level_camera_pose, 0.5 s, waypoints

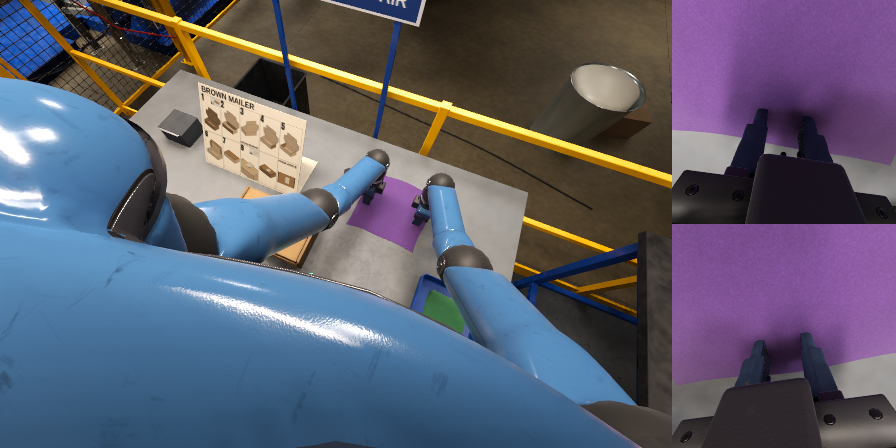R 307 883 409, 0 100 0, 44 0 90, 34. L 126 883 496, 0 100 0, -43 0 -90, 34. Base. Camera 897, 0 92 40, 100 0 0
R577721352500600500544500590034 L532721374500600500457500410034 B500500500

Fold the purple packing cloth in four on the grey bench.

R576722352500600500544500590026 L532722374500600500456500410030
